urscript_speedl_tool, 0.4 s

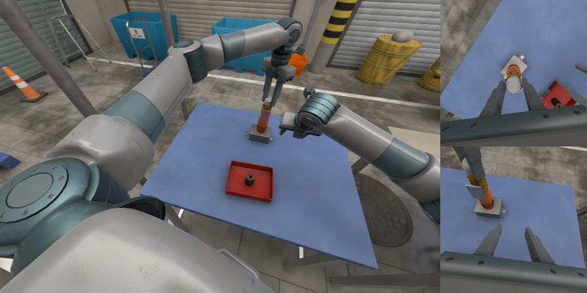R 287 465 461, 17 84 52, 95 0 -31, 58. L 217 415 616, 0 100 0, 51 0 -86, 41. Base. Camera 647, 0 76 64, 100 0 0

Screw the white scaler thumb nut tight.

speedl(in_tool([0.000, 0.000, 0.000, 0.00, 0.00, 0.00]), a=5) # right
rq_move(140) # right
speedl(in_tool([0.000, 0.000, 0.000, 0.00, 0.00, -0.04]), a=5) # left
rq_move(152) # left
set_base([0.000, 0.000, 0.000])
